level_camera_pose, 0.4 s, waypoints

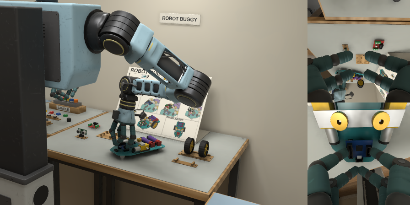R -106 484 1222, -16 98 -14, 60 -2 -80, 34, tips 18 -24 131, 19 26 132, -19 5 126, -19 -6 126. L -363 402 1499, 36 91 -18, 45 0 89, 16, tips 19 16 109, 19 -16 109, -19 -16 109, -19 16 109. Base. Camera 534, 1 25 97, 100 -4 0
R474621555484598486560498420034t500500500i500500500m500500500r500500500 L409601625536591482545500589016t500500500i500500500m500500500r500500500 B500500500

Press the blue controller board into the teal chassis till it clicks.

R474624555484598486560498420019t500523492i500464484m500488493r500512493 L409601625536591482545500589017t500501500m500499500r500501500
